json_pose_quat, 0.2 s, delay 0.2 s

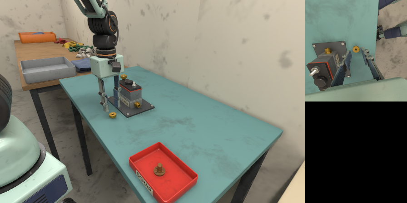R 372 43 911, 1 0 -100, -99 16 0, 38. Base. Camera -9 -376 1220, 75 46 -47, 54 -84 3
{"arm": {"position": [0.372, 0.043, 0.911], "rotation": [0.003, -0.648, 0.762, -0.001], "gripper": 0.038}, "base": [0.000, 0.000, 0.000]}

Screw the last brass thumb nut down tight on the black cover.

{"arm": {"position": [0.372, 0.043, 0.879], "rotation": [0.002, -0.647, 0.762, 0.000]}}
